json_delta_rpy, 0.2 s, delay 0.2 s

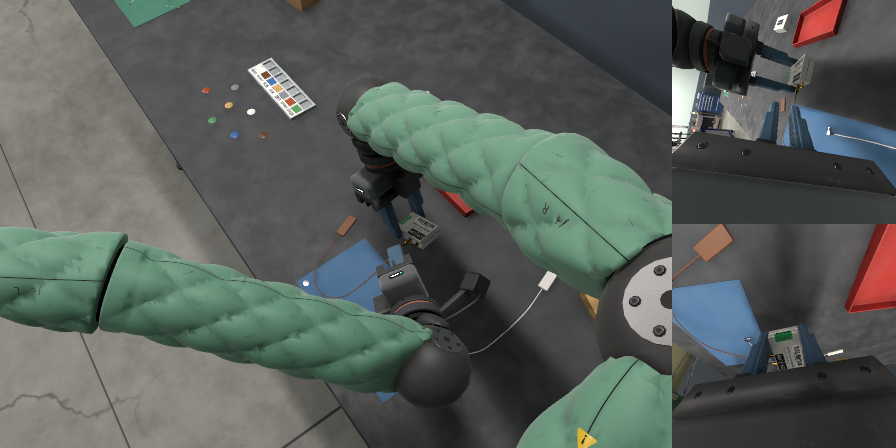R 805 -422 71, -28 -24 -93, 65 -76 0, 39. L 712 -404 116, 88 10 -46, -40 -35 -85, 15. Camera 344 -375 802, 53 7 -84, 0 -100 -9

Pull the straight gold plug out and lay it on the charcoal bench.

{"right": {"position": {"x": 0.3, "y": 0.2, "z": 3.4}, "rotation": {"roll": -1.4, "pitch": 1.7, "yaw": 0.0}, "grip": 0.27}, "left": {"position": {"x": 3.0, "y": -2.8, "z": 0.0}, "rotation": {"roll": 0.0, "pitch": -0.2, "yaw": 0.1}}}
